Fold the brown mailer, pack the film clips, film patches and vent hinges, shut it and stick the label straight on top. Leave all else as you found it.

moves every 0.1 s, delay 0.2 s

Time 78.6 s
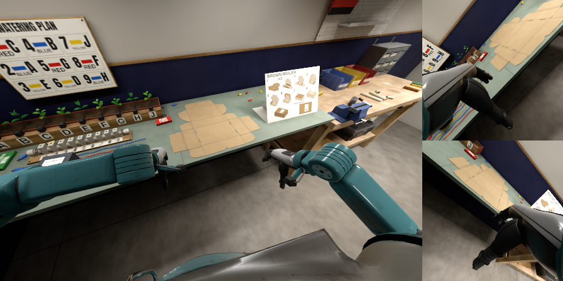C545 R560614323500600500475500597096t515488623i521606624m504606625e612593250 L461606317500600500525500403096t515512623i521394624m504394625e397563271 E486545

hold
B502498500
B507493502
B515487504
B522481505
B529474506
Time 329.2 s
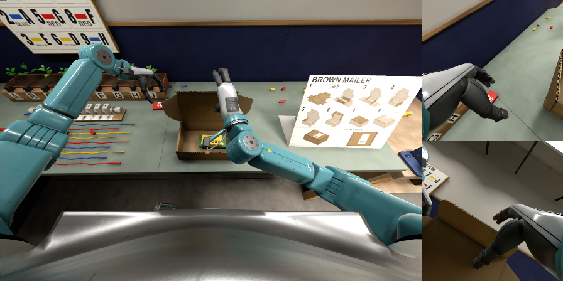C557 R506576347476549584500413550096t515488623i521606624m504606626e586594275 L442599374526596487468496405072t515497624i521410625m504410625e402567290 E500557

R500486489495500500500
R500487487494500499500
R497494478489499496500
R494504470483498492500e485500508
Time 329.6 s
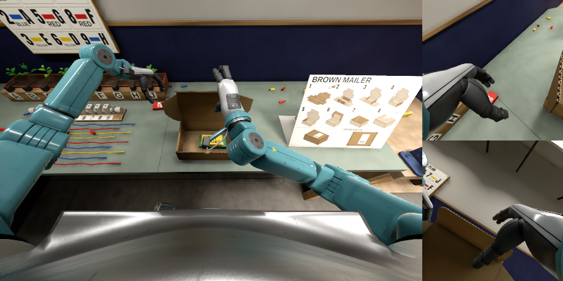C557 R506571342476554580500417556096t515488623i521606624m504606626e585594277 L443599374526596487468496405072t515497624i521410625m504410625e402567290 E500557

R492514474480495490500e486498510 L500500501
R494523485479493489500e493496508
R502531492480491490500e509495501 L501500501
R511537494482489491500e525493496
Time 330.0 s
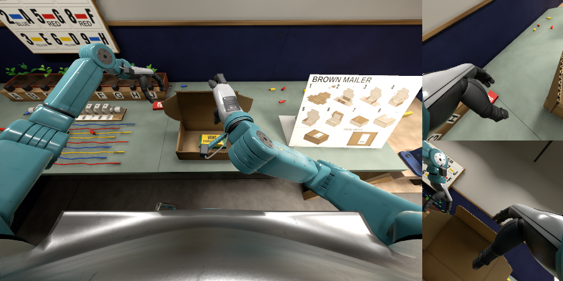C557 R503577332480577561485436575096t515488623i521606624m504606626e580593280 L443599375526596487468496405072t515497624i521410625m504410625e403567291 E500557

R518539493485487490500m500499500
R520536493487485488500
R519532497491483486500 L500500501
R517529502494482486500m499494501
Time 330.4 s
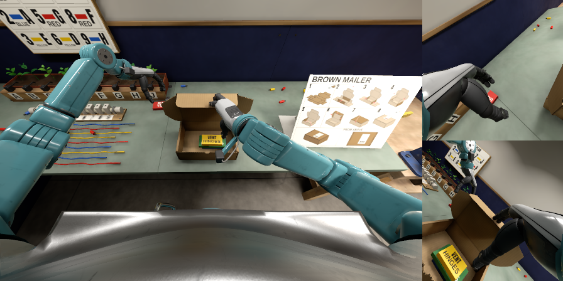C557 R509592328484590540462457582096t515488623i521606624m505611624e593589278 L443599375526596487468496405072t515497624i521410625m504410625e403567291 E500557

R514528508496482486500m499493502 L501500502500501500500
R512529515497483487500
R508528524498488491500m499500500
R504525529499494496500m500502500
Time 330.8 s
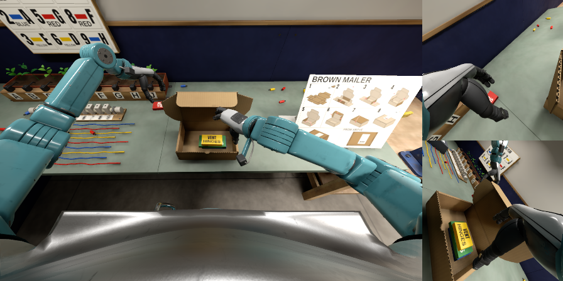C557 R516604330494595532434472570096t515488623i521606624m504604626e603582278 L443599375526596487467496406072t515497624i521410625m504410625e403567291 E500557

R502516521
hold
L500500500
hold
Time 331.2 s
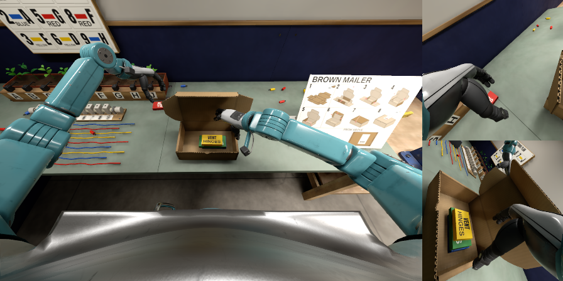C557 R517611338495595530430475567096t515488623i521606624m504606626e603580279 L443599375526596487467496406072t515497624i521410625m504410625e403567291 E500557

R500500501 L501500500
R500504505 L508501499
R500508509 L517501498
R500510508 L521501498
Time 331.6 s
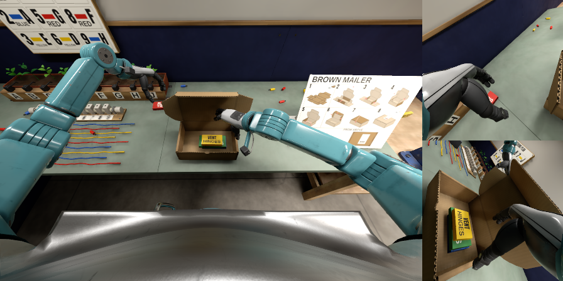C557 R517612339495595531430475567096t515488623i521606624m504606626e603581279 L444599375526596487467496406072t515497624i521410625m504410625e403567291 E500557

R500510504 L521501498
R499510501 L521501498
R500509501 L520501498
L521501498
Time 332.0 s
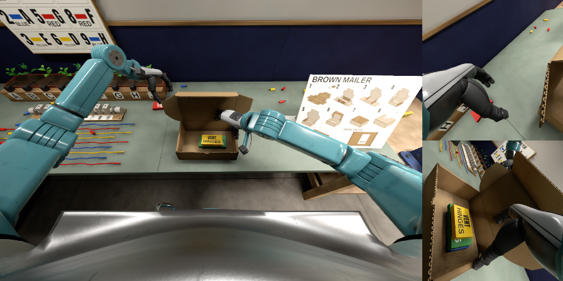C557 R517615341495595530430475567096t515488623i521606624m504606626e602581279 L452600374526596487467496406072t515497624i521410625m504410625e406568292 E500557

L519501496500500499500
R502506501t502502501 L511499488502500497500
Rt502502501 L502496479504500495500
R501506500t502502501 L499495473505499493500
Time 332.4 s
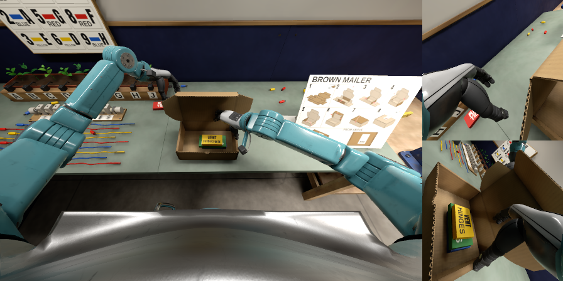C557 R517616341496595530430476567096t514487623i521606624m504606626e601582280 L460600372527596487467497406072t515497624i521410625m504410625e409570293 E500557

L502496473506499491500
Rt503502501 L508497475507500491500
L512497478506500492500
Rt504503501 L510498487503500495500t501501500
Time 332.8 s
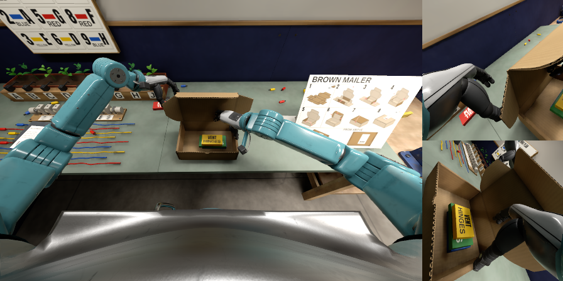C557 R517616341496595530429476567096t514487623i521606624m504606626e601582280 L461598362537593496469508405072t515496624i521410625m504410625e401576283 E500557

Rm500500499
Rt505503501 L501500500t502502500
Rm499501499 Lt503502500
hold
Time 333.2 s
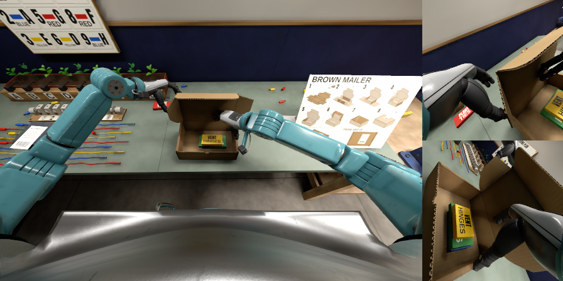C557 R517616341496595530429477567096t514486622i521606624m505605625e601582280 L465597357542591500469515406072t513496624i521410625m504410625e398579277 E500557

Rt505504502 Lt503502500
Lt503502500
Rm499502500 L501501499500500499500t501496500i500505500m500504500e497498499
L503501495499498496500t501490500i500510500m500510500
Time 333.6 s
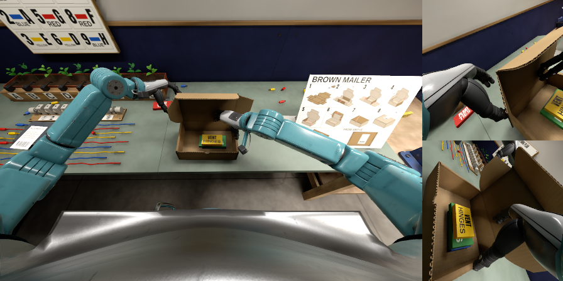C557 R517616341497595530429477567096t514487623i521606624m504606625e601582280 L464597357542591500469514406072t514497624i521410625m504410625e398579277 E500557

Rt506504501 L505502492498497494500t501488500i500512500m500512500
Rm499502500 L507502492498497493500t501488500i500512500m500512500
Rt506505502 L508502494498497493500t502489500i500512500m500512500
L509502495498497493500t502490500i500512500m500513500
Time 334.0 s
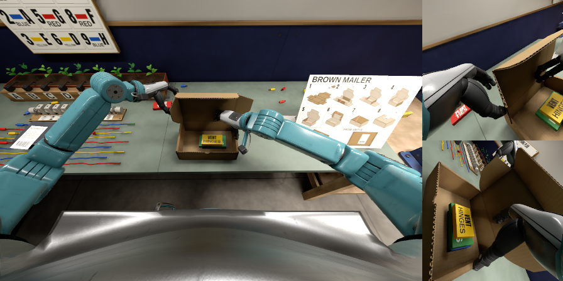C557 R517616342497595530429477567096t514487622i521606624m504606625e601581280 L466597354548587500473515405050t513487624i521422625m504422626e396581275 E500557

Rt506505502 L509501497498497493500t502490500i500512500m500513500
L509502498498497494500t502490500i500499500m500508500
L510502498498496493500t502488500m500506500
L510503500497496490500i500500499m500501500
